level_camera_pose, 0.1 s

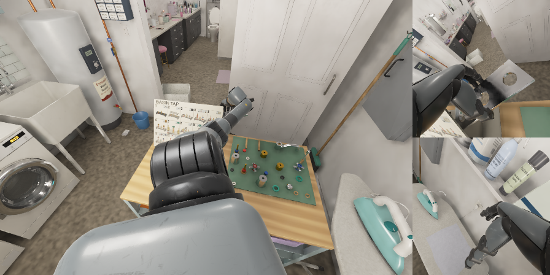R 569 259 -176, 0 100 0, 98 0 21, 96, tips 17 -13 122, 29 106 123, 6 107 125, -18 107 121. L 138 617 802, 0 100 1, 23 1 -97, 70, tips 17 -4 124, 27 -90 125, 6 -90 124, -16 -84 121. Base. Head 78 46. Camera 1689, 0 72 70, 100 0 0
R642565206500600500598500521096t500500500i500500500m500500500r500500500 L535654450500600501523501403070t500500500i500500500m500500500r500500500 B500500500 E500500

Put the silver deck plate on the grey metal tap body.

L535654450500600501523501403055t502481500i499510501m500506499r500501500 B500500504
